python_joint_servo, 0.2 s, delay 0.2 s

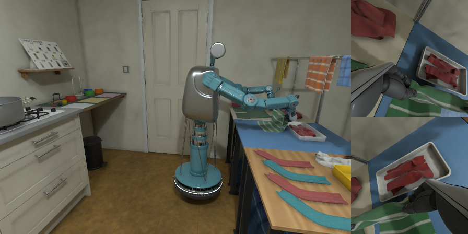R joints 67 17 -35 48 70 -76 71, 655 -120 902, -14 91 -40, 55 -26 -79, 0, tips 15 42 126, 20 53 126, 3 49 126. L joints 66 15 -30 47 66 -78 71, 656 112 900, -14 -91 -39, -55 -26 79, 0, tips 15 -38 126, 21 -51 126, 5 -50 125. Torso joints 279. Base. Camera 74 -1643 1322, -17 94 -29, 98 18 0
right.servo_j([1.171, 0.302, -0.608, 0.838, 1.221, -1.331, 1.247])
right.gripper.move(0.000)
right.move_thumb(0.015, 0.042, 0.126)
right.move_index(0.020, 0.053, 0.126)
right.move_middle(0.003, 0.049, 0.126)
left.servo_j([1.155, 0.259, -0.532, 0.826, 1.145, -1.354, 1.237])
left.gripper.move(0.000)
left.move_thumb(0.015, -0.038, 0.126)
left.move_index(0.021, -0.051, 0.126)
left.move_middle(0.005, -0.050, 0.125)
torso.move(0.279)
base.move(0.000, 0.000, 0.000)

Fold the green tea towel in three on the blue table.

right.servo_j([1.076, 0.333, -0.603, 0.950, 1.189, -1.242, 1.252])
right.move_thumb(0.017, 0.066, 0.117)
right.move_index(0.020, 0.035, 0.119)
right.move_middle(0.004, 0.041, 0.122)
left.servo_j([1.059, 0.289, -0.530, 0.942, 1.116, -1.277, 1.240])
left.move_thumb(0.017, -0.062, 0.117)
left.move_index(0.019, -0.036, 0.120)
left.move_middle(0.005, -0.044, 0.122)
